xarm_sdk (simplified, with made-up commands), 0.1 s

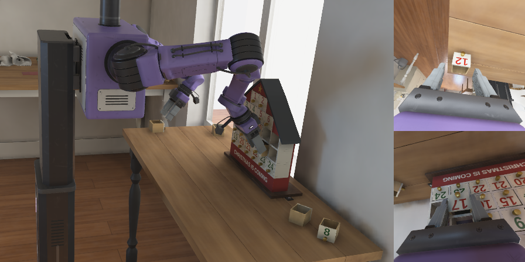R 557 -93 930, 57 0 -82, 0 100 0, 49. L 413 505 853, -57 -1 -82, 2 -100 0, 66. Base. Camera -223 -1455 1505, 35 88 -33, 94 -34 9
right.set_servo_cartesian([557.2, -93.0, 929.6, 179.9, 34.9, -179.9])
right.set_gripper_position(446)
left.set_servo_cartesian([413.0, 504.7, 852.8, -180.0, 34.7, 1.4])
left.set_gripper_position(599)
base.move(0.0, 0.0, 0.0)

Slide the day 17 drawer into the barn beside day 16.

right.set_servo_cartesian([564.0, -92.9, 929.4, 179.9, 35.0, -179.9])
right.set_gripper_position(572)
left.set_servo_cartesian([413.0, 504.6, 852.8, -180.0, 34.7, 1.4])
base.move(0.2, 0.0, 0.0)
